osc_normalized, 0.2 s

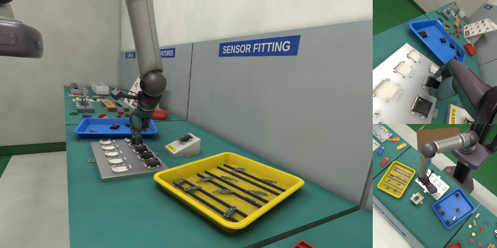R 429 -19 841, -1 0 -100, 0 100 0, 14, tips 15 27 124, 15 67 125, 7 45 62, -10 42 56, -22 42 51. Base. Camera 208 -797 1096, 46 86 -23, 89 -46 7

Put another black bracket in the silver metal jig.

[-0.003, 0.000, -0.031, 0.000, 0.000, 0.000, 1.00, 0.008, -0.011, 0.001, -0.003, 0.014, 0.002, 0.000, 0.000, 0.000, 0.000, 0.000, 0.000, 0.000, 0.000, 0.000, 0.000, 0.000, 0.000]
